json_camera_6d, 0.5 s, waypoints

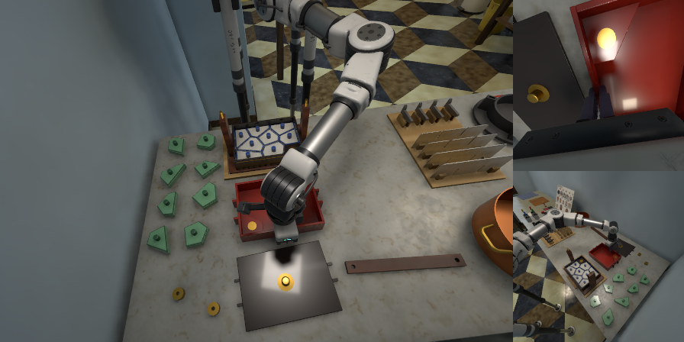R 67 157 601, 9 56 83, -13 -81 57, 6. Base. Camera 623, -9 -56 -83
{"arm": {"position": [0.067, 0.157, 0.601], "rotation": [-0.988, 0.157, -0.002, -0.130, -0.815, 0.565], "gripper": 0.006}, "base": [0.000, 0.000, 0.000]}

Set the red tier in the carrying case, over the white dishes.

{"arm": {"position": [0.052, 0.056, 0.473], "rotation": [-0.988, 0.151, 0.006, -0.122, -0.817, 0.564], "gripper": 0.000}, "base": [0.000, 0.000, 0.000]}
